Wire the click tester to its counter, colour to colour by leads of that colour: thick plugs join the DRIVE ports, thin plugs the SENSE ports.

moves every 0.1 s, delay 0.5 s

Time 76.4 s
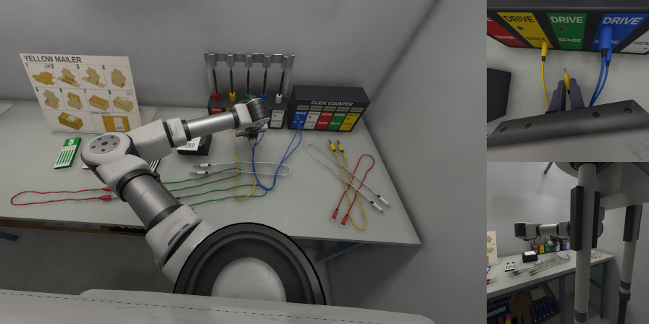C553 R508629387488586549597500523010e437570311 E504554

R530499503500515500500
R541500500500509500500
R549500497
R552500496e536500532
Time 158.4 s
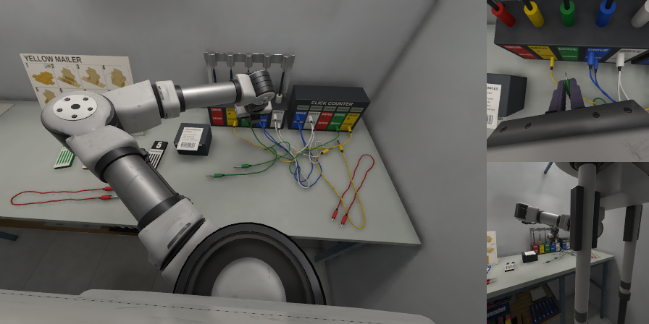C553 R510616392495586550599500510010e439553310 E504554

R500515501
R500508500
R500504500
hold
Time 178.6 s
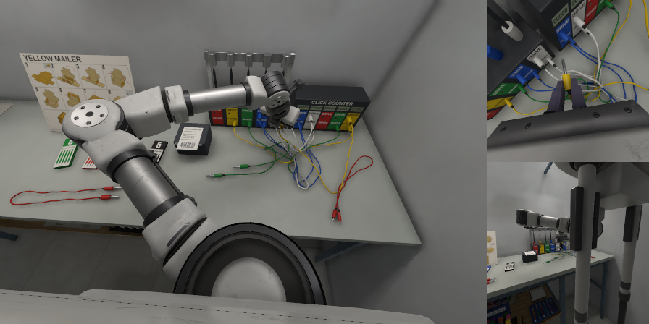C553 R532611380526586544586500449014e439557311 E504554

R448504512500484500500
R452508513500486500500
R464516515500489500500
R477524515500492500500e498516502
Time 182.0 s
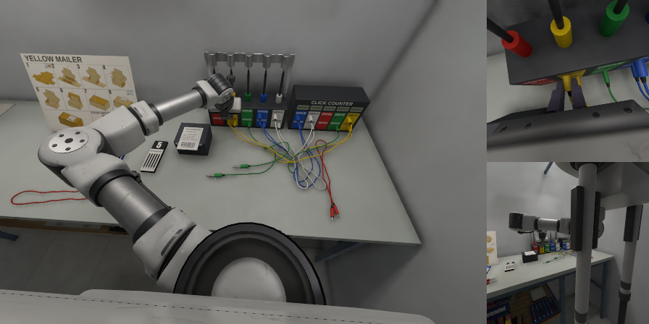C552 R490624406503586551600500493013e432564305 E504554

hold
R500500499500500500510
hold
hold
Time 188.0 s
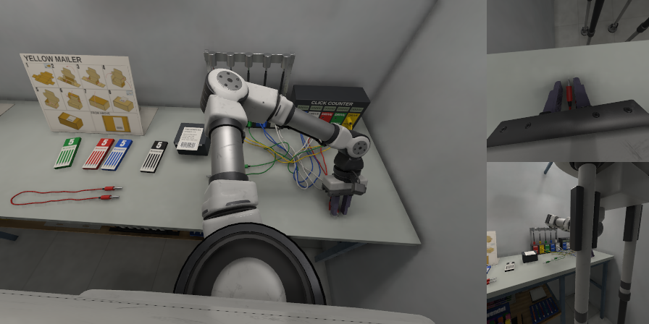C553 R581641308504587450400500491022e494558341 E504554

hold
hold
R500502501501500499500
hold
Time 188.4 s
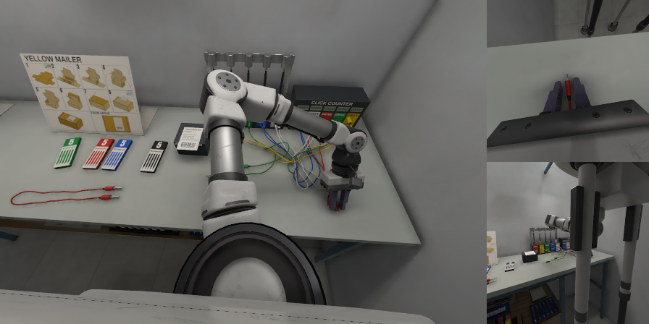C553 R581641311504586450400499491022e494558341 E504554

hold
hold
R503491501
R505478501
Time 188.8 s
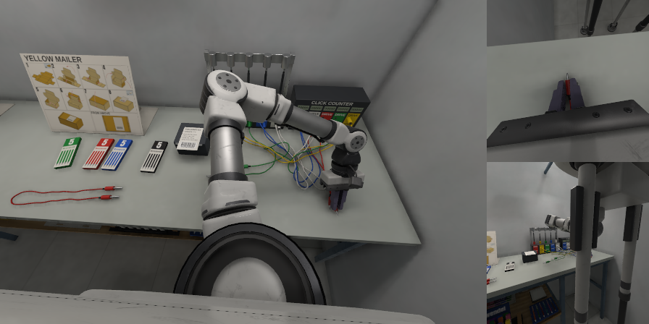C553 R581641311504586450400500491010e494558341 E504554

R504462500
R503453502500502500500
R504453510500512500500
R506460518500524501500
R507477526500535501500
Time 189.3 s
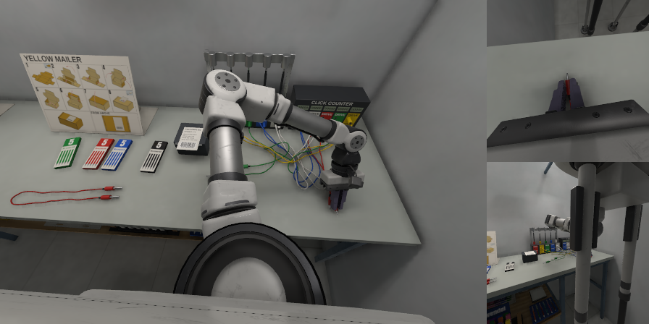C553 R582637311505587450400500490010e493556340 E504554

R506492533500543500500
R506500537500547500500
R506502538501547500500
R505503538501547500500e542498494
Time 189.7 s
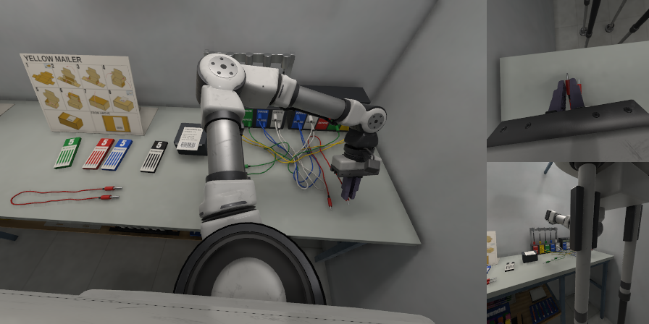C553 R584617315496587450400500508010e498548339 E504554

R504502539501548500500e536493492
R503501540501548500500e528486490
R502502541501547500500e519484491
R501501542501547500500e508488494
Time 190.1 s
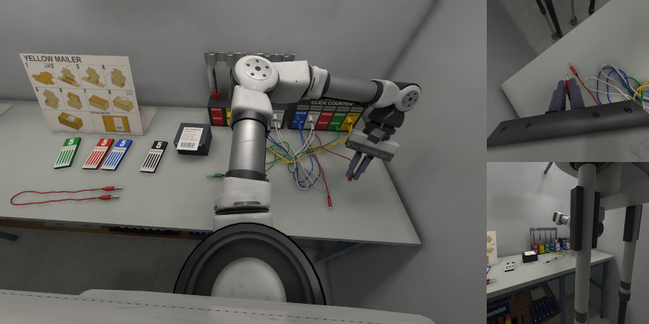C553 R587615328469587460421500562010e517552339 E504554

R501501542500548500500e498492498
R501501540500548500500
R502501540501547499500e481496504
R503501539501547499500e474498505
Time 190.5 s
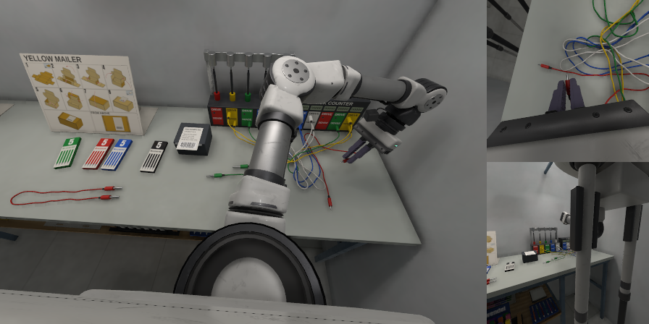C553 R588615347450587494488500599010e529547335 E504554

R504501538500547499500
R505500537500547500500
R505502535500545500500
R505512531500540499500
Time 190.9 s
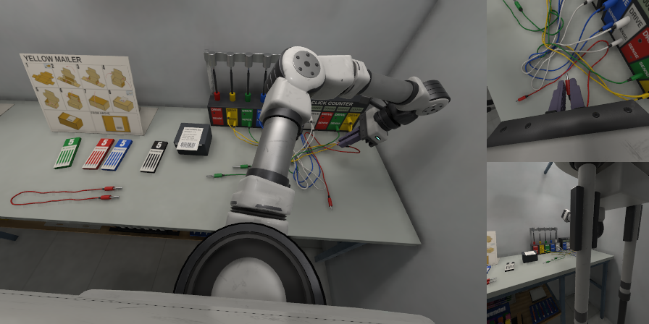C553 R589615365458587528556500583010e525545336 E504554

R504524527500533499500
R503533519501521499500
R502535511500510500500
R501530506500504500500
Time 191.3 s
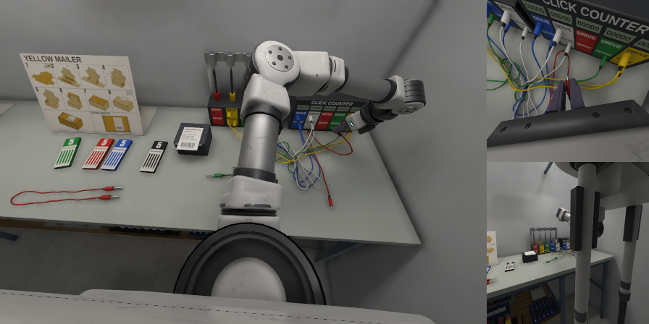C553 R591615379482587547594500535010e512544337 E504554

R500521503
R500513501
R500506500
R500502500
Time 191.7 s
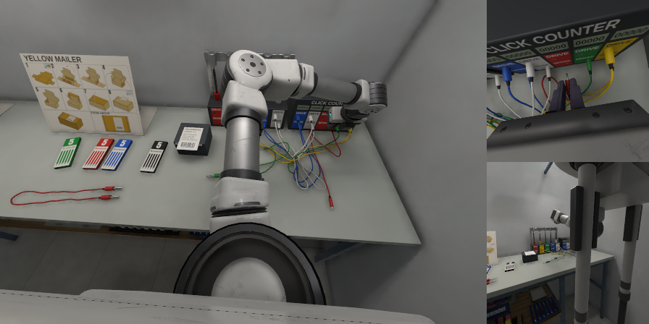C553 R592626390503586550600500495010e506552340 E504554

R500501500
hold
hold
hold
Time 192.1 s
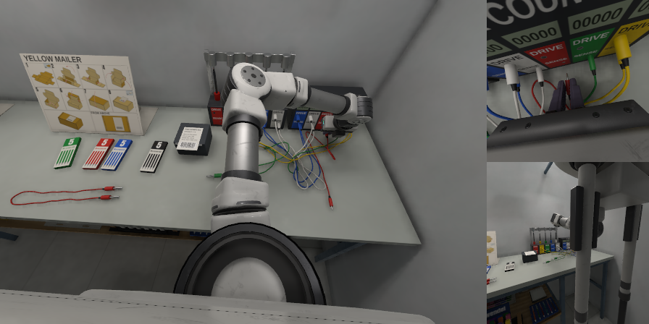C553 R592634391504586550600500492010e506555341 E504554

hold
hold
R500498505501498500500
R500497509502496500500
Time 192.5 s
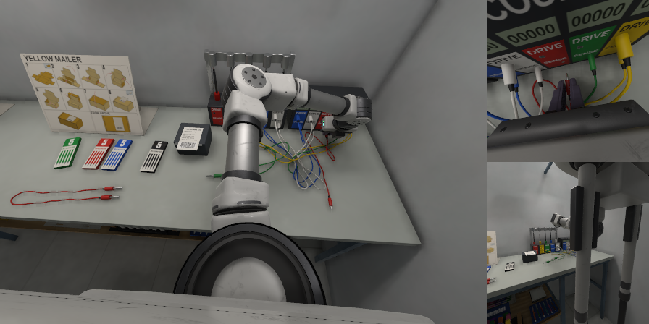C553 R592635391504586550600500493010e506555341 E504554

R500496510502496500500
R501497508
R501498505501499500500
R501499503501499500500
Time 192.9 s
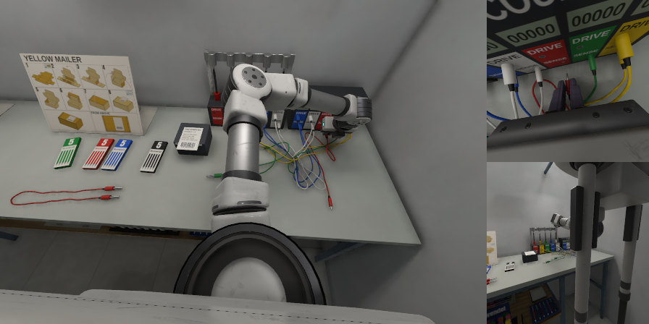C553 R592634392503586551600500494010e507555341 E504554

hold
hold
hold
hold
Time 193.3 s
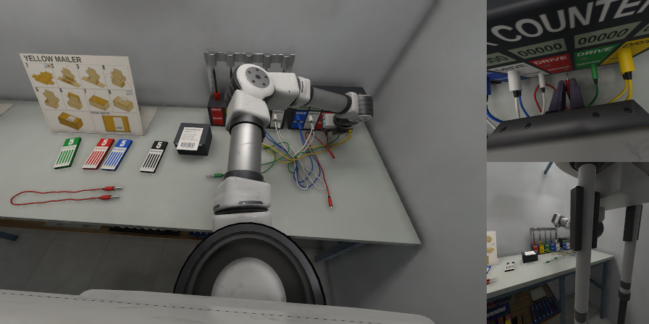C553 R592633395501585552600500498010e508555341 E504554

hold
R500501502
R500503505
R500503507
R500501507
R500500508
R500500510
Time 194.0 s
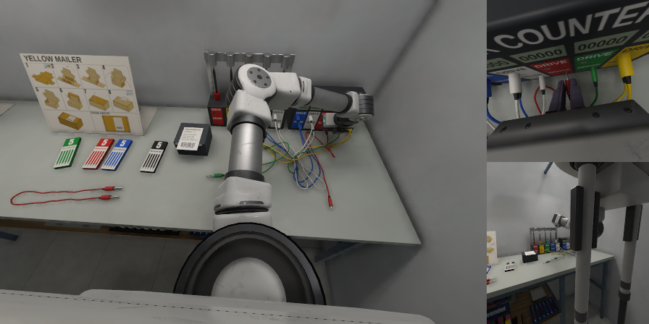C553 R593633396501585553600500498010e509556341 E504554

hold
hold
hold
R500500509
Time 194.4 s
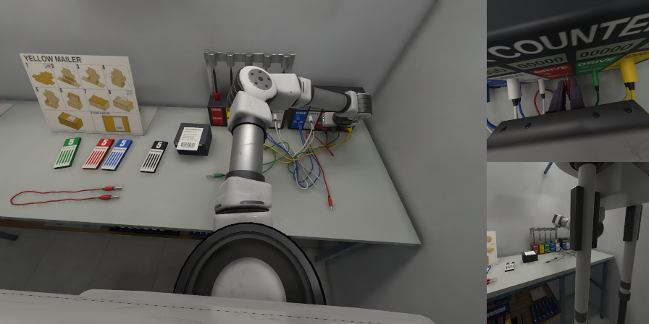C553 R593634398501585553600500498010e510557341 E504554

R500500512503499500500
R500500515504499500500
R500501515504500499500
R500501516504500499500
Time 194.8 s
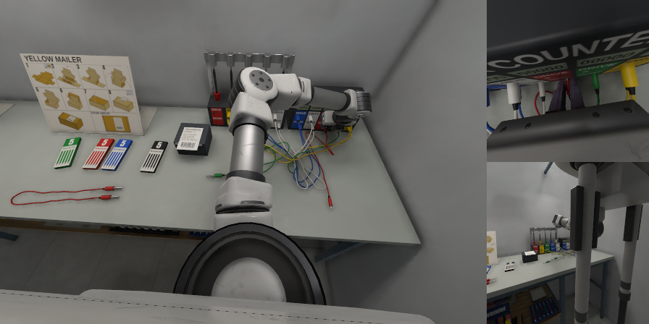C553 R593634399501586552600500498010e510557341 E504554

hold
hold
R500500508503499499500
R499500501502499499500
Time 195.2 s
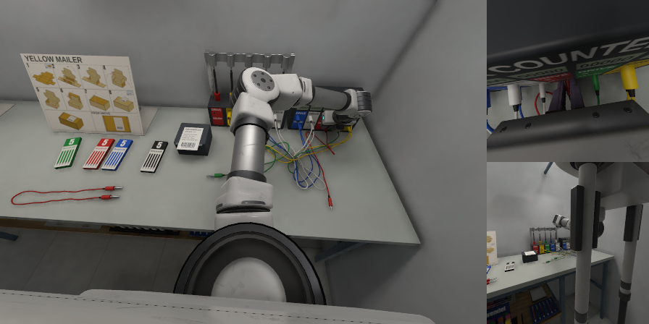C552 R593634400501586552600501498010e511558342 E504554

R499500499
hold
hold
R499500500499499500510
R499500500499499501509
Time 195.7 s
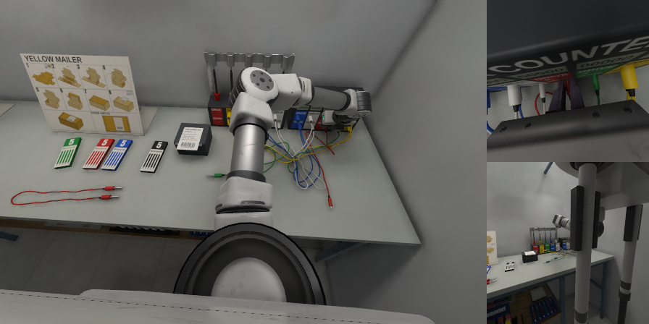C553 R593634399501585553600500498010e510557341 E504554

hold
R499500500500500500500
hold
hold
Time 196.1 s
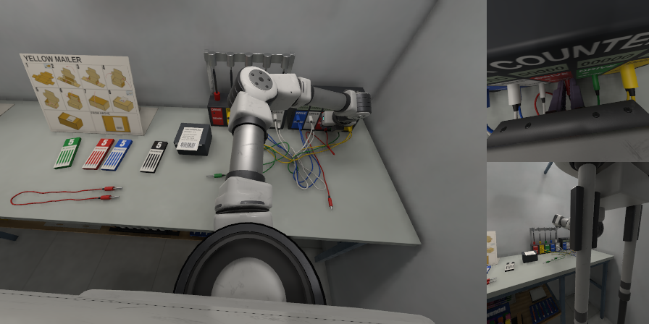C553 R593634399501585553600500498010e510557341 E504554

R501501498
R500502492499501500500
R499504486498503500500
R498505484498504500500
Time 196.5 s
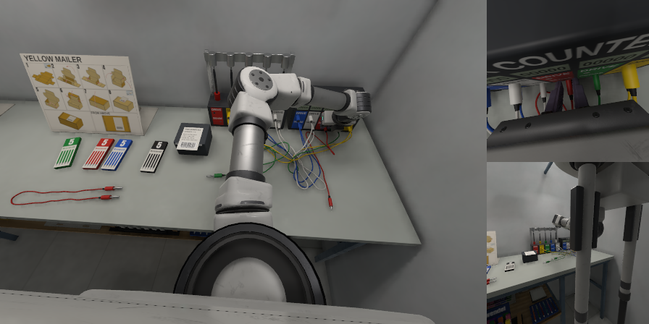C553 R593634399501585553600500498019e510557341 E504554

R499505484498503500500
R500503490499502500500
hold
hold
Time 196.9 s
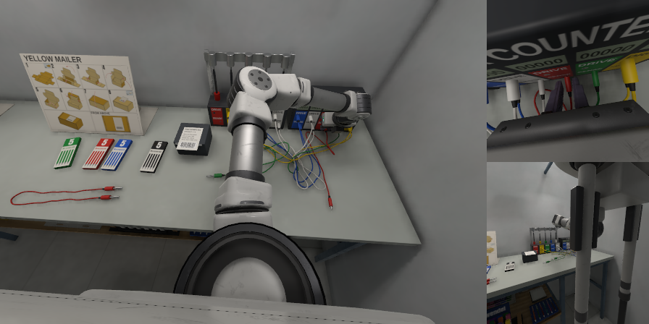C553 R592635396502586551600500496019e508556341 E504554

R500500500500500500481
R500500500
hold
hold
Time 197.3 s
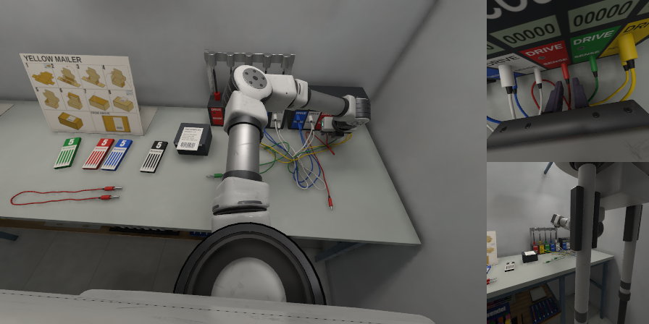C553 R592636392504586550600500493019e507556341 E504554

hold
hold
R500500504
R500500507501500500500
R501500511502500500500
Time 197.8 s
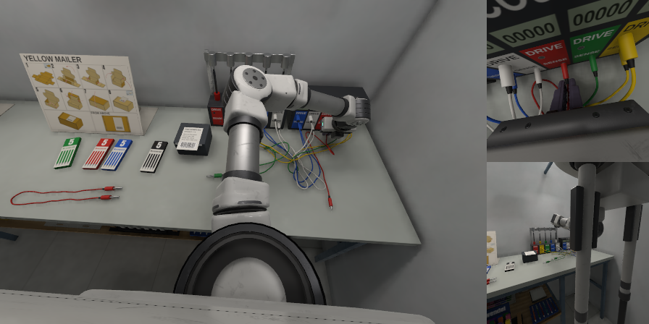C553 R592636392504586550600500493006e507556341 E504554

R501500514503500500500
R501500516
R501500520504500499500
hold
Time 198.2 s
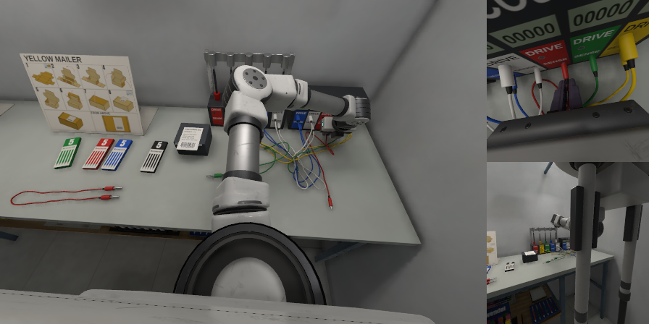C553 R592636392504587550600500493006e507556341 E504554

hold
hold
R500500512503500499500
R500500507502500499500
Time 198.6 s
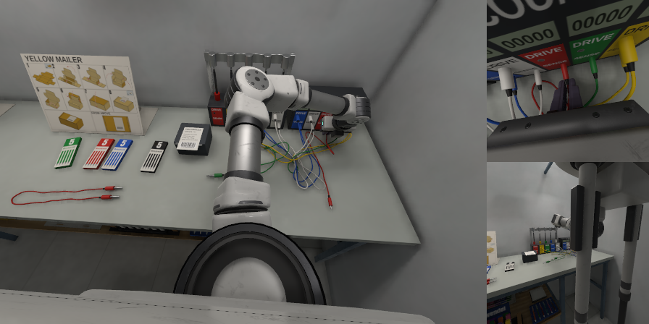C552 R593636394503587549600501493007e508557342 E504554

R500500506501500499500
hold
R499500506502500500500
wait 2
R499500503
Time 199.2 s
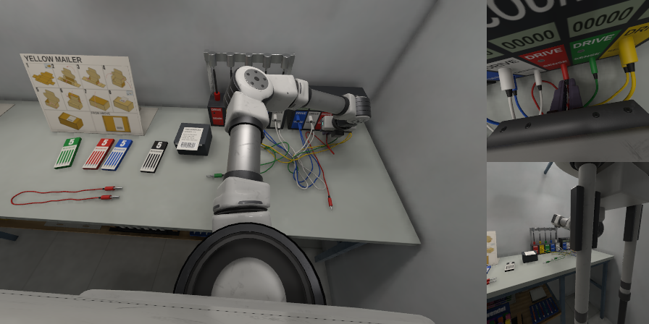C553 R593636393503587549600500493007e507557341 E504554

R499500501
R499500500
hold
hold
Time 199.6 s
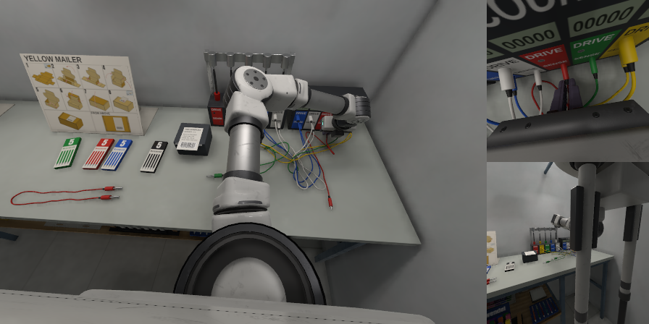C553 R592636393504587549600500493007e507557341 E504554

R500500500500500500512
hold
hold
hold
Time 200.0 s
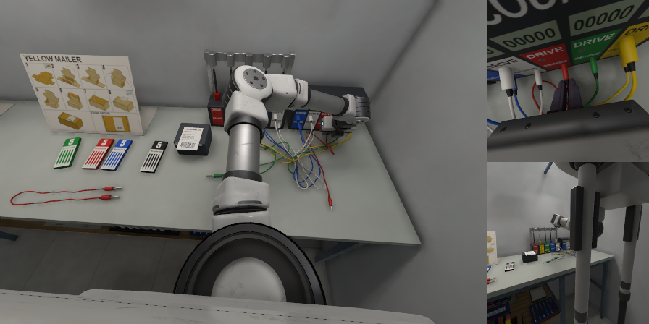C553 R592636393504587550600500493007e507556341 E504554

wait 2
R500493499
R500482496
R499469492500499500500
R498457488500497500500
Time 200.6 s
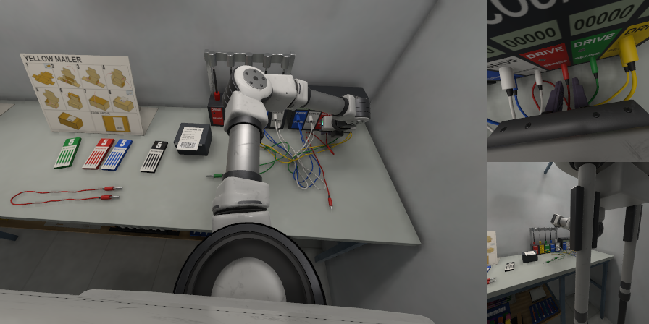C553 R592636393504587550600500493019e507556341 E504554

R496456483500488501500
R493464477500474501500e512484495
R491478473500463500500e519499499
R489492472499457500500e525504500
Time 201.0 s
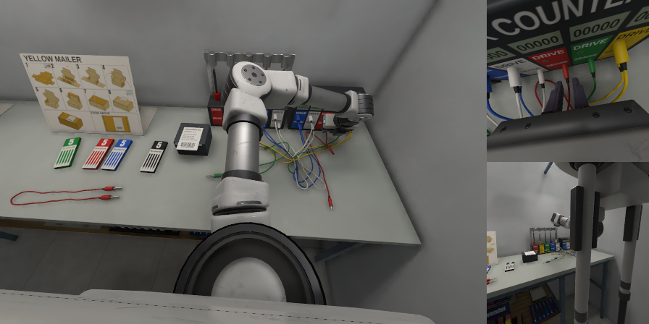C553 R592629391504587550600500493019e505552340 E504554

R489499471499455501500e528506500
R489500470500454501500e528502498
R490501470500454501500e524501497
R491501470500455501500e519504498
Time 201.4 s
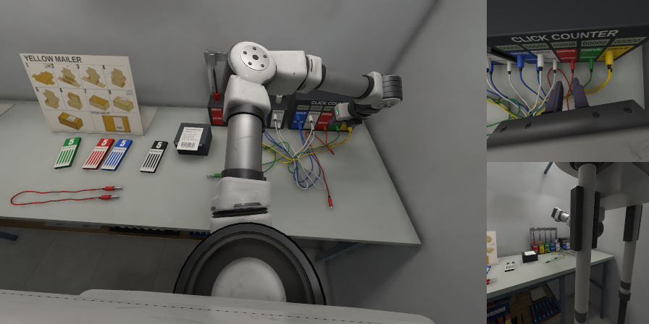C553 R589612380483587547594499535019e509545338 E504554

R492500469499455501500
R493500468499455500500
R494500468500455500500e497513504
R494500469500455500500
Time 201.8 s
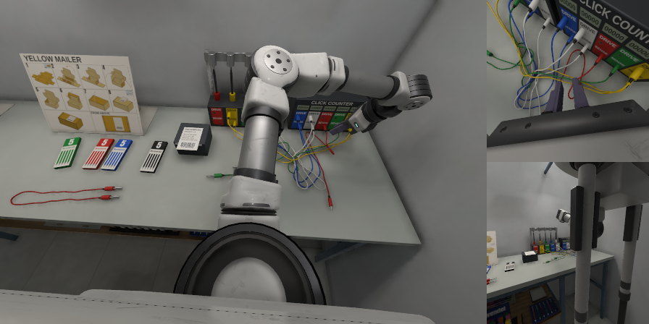C553 R585613368459587529557499582019e520546337 E504554

R495500469500455501500
R497499468500454501500
R498499468500454500500
R498500470499455500500
